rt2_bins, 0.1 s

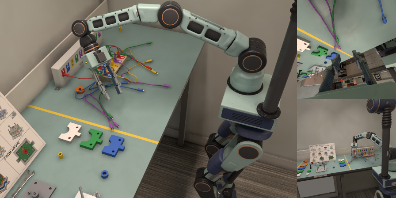R 528 259 1045, -55 30 -78, -45 -89 -3, 48. Base. Camera 27 1138 1928, 27 -69 -68, -93 -36 0

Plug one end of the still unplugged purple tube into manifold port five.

0 123 141 117 129 136 127 166 128 128 128
